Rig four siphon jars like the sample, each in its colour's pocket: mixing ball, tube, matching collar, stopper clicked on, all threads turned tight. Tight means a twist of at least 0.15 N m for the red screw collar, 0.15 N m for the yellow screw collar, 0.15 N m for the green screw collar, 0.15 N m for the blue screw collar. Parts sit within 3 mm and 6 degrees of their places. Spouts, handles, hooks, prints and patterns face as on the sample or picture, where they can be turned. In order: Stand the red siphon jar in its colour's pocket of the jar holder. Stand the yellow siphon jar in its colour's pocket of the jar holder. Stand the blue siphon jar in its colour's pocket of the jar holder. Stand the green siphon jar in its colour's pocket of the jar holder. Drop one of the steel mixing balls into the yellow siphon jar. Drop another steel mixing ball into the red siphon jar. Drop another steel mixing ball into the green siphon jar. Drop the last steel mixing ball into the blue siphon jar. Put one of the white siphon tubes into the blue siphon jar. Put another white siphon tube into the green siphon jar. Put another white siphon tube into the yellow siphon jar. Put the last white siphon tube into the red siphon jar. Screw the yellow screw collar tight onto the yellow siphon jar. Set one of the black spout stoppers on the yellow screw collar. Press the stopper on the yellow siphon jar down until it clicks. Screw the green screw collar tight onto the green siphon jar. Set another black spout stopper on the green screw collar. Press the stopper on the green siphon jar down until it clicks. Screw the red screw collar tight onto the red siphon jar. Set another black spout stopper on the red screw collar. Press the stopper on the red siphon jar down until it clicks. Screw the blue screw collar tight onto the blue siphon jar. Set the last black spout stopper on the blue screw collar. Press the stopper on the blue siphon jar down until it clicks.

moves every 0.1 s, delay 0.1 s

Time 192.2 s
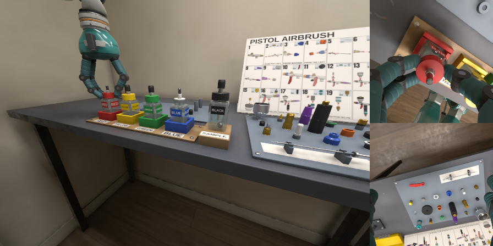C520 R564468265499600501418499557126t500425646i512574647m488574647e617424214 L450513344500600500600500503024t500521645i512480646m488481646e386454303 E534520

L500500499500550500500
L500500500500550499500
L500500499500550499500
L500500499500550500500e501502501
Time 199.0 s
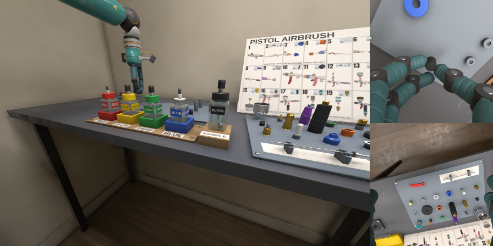C520 R564468265499600501418499557126t500425646i512574647m488574647e617425215 L455513383500600501526501403002t500511644i512487647m488497646e408445325 E534520

L492481447499453500500
L492480448499454501500t500497499
L493482449498458501500
L494485451499464500500e480513476
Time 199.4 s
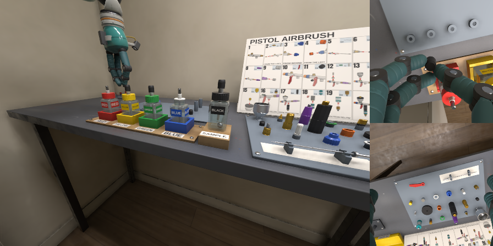C520 R564468265499600501418499557126t500425646i512574647m488574647e617425214 L452505359500600501583501444001t500511645i512487647m488499645e393449311 E534520

L495493463499475500500e485514482
L496501476499486500500
L498503489498494500500
hold
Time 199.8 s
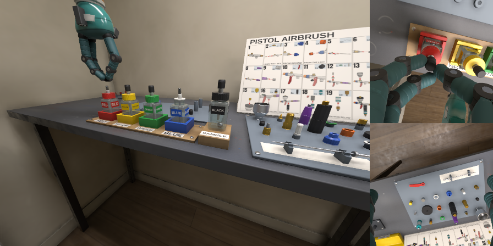C520 R564467265499600501418499557126t500425646i512574647m488574647e617425215 L449501343500600501598500480001t500511645i512487647m488499645e386454303 E534520

hold
L500503499
L500505498
L500507499
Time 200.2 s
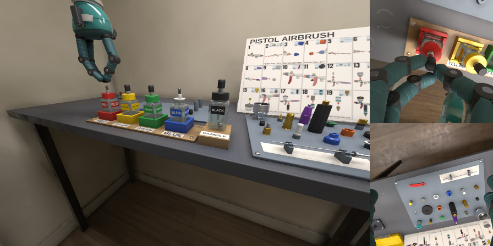C520 R564467265499600501418499557126t500425646i512574647m488574647e617424214 L449502342500600500598500482001t500511645i512487647m488499645e386455302 E534520

L500509499
L500509500
L500507500
hold
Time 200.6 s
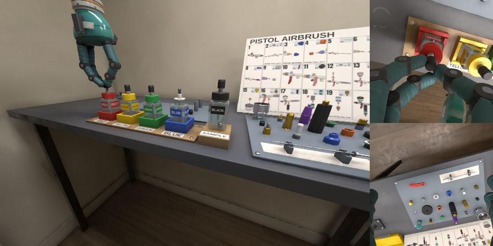C520 R564467265499600501418499557126t500425646i512574647m488574647e617424214 L449505342500600500598500482001t500511645i512487647m488499645e386455302 E534520

hold
hold
hold
hold
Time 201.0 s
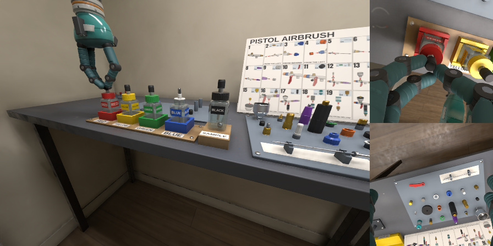C520 R564467265499600501418499557126t500425646i512574647m488574647e617424214 L449506342500600500598500482001t500511645i512487647m488499645e386455302 E534520

hold
Lt500499500i500503499
L500499500t500501500i500499500
Lt500502500i500498500m500498500
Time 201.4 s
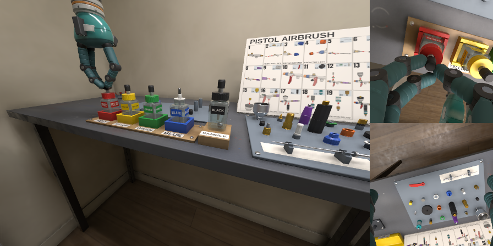C520 R564467265499600501418499557126t500425646i512574647m488574647e617424214 L449506342500600500598500482001t500511645i512487647m488499645e386455302 E534520

Lt500503500i500497500m500496500
Lt500504500i500496500m500495500
Lt500504500i500496500m500489501
L500496500t500503500i500499500m500488501
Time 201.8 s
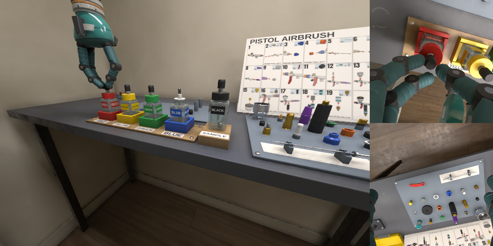C520 R564467265499600501418499557126t500425646i512574647m488574647e617424214 L449506342500600500598500482008t500514645i512484647m488496645e386455302 E534520

L500492500
L499489501t500501500
L496489503
L490494506m500499501
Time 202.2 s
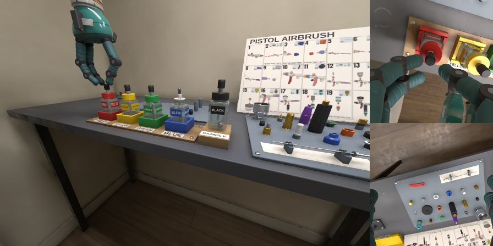C520 R564467265499600501418499557126t500425646i512574647m488574647e617424214 L449503342500600500598500482017t500517645i512482647m488485646e386454302 E534520

L486499508
L490505505m500499500
L496510502
L498512501e498504498
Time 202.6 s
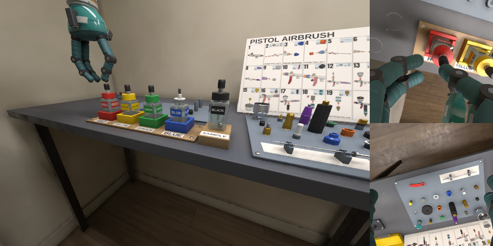C520 R564467265499600501418499557126t500425646i512574647m488574647e617424214 L444502344500600500598500482018t500518645i512483647m488483647e385455300 E534520

L497515500e498505498
L496517501500499501500t500502502
L495519501t500504503
L495519501t500505504
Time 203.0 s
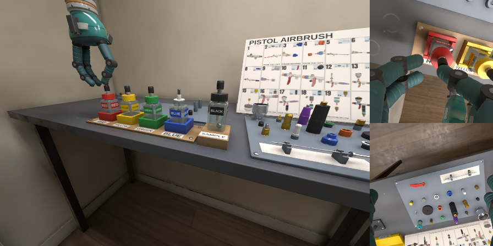C520 R564468265499600501418499557126t500425646i512574647m488574647e617425215 L445504345502600501598498481015t500515642i512483647m488483646e384456300 E534520

Lt500506505
Lt500507506
Lt500508506
L494518502t500509507
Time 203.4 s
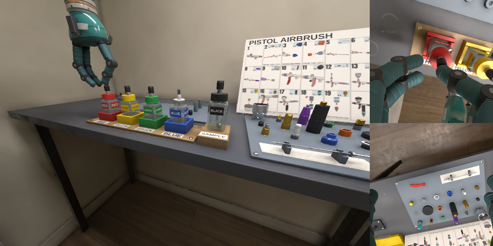C520 R564468265499600501418499557126t500425646i512574647m488574647e617425215 L445504345503600501598497482014t500514643i512483647m488483646e384457300 E534520

L495513501t500510507
L496507501t500510507
L498502501t500510505
L500497500t500509504
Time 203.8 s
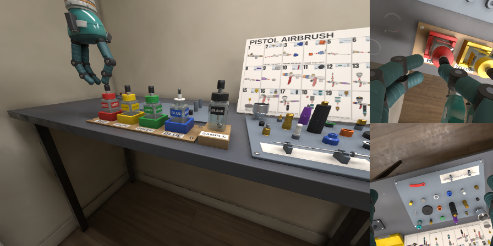C520 R564468265499600501418499557126t500425646i512574647m488574647e617425215 L444503345502600500598498482018t500518647i512483647m488483646e384456300 E534520

L501493500
L501491500t500504501
L501494500t500495497
Lt500493496
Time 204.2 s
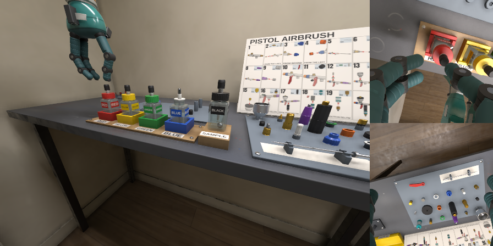C520 R564467265499600501418499557126t500425646i512574647m488574647e617424214 L444500344500600500598500482024t500524649i512483647m488483646e385455300 E534520

L500500500
hold
L501499501500499500500t500503499i500497500m500496500
L505498509500491500500t500512500i500488500m500488501
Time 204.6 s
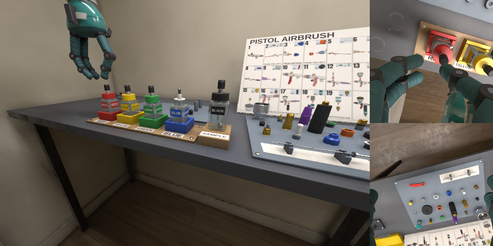C520 R564468265499600501418499557126t500425646i512574647m488574647e617424214 L444500344500600500598500482019t500519646i512483647m488483646e385455301 E534520

L510499520500480500500t500516500i500484500m500484500
L516505531500466500500
L521512539500454501500
L521515540500449501500
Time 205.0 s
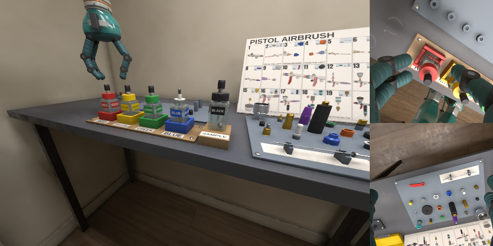C520 R564468265499600501418499557126t500425646i512574647m488574647e617425214 L450501355500600500598500522049t500534646i512468647m488468647e390451307 E534520

L520515538501447500500
L519515536501446500500
L519515536501446500500
L519515536501447501500e533493524
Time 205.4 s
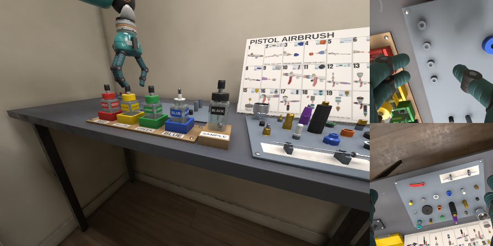C520 R564468265499600501418499557126t500425646i512574647m488574647e617425214 L459508371500600499551501586052t500535646i512466647m488466646e402446320 E534520

L520515537500448501500
L521515540501448500500
L520520539501451500500
L515521530501465500500
